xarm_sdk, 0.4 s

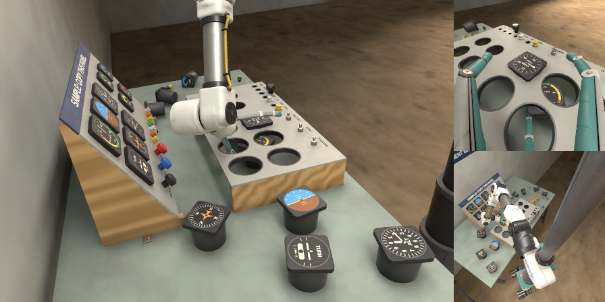R -11 -583 901, -85 19 -50, 43 79 -44, 175, tips 0 -96 200, 83 48 200, -85 47 200. Base. Camera 868 -309 1392, -79 -31 -53, -32 94 -8
arm.set_servo_cartesian([-11.1, -583.4, 901.1, -138.6, -48.5, 118.0])
arm.set_gripper_position(850)
arm.move_thumb(0.0, -96.2, 199.6)
arm.move_index(83.0, 48.0, 199.8)
arm.move_middle(-84.6, 47.4, 199.5)
base.move(0.0, 0.0, 0.0)

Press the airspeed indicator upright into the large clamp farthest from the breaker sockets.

arm.set_servo_cartesian([-10.9, -581.9, 901.1, -138.9, -48.9, 118.0])
arm.move_index(83.1, 48.2, 199.7)
arm.move_middle(-80.6, 51.9, 199.6)
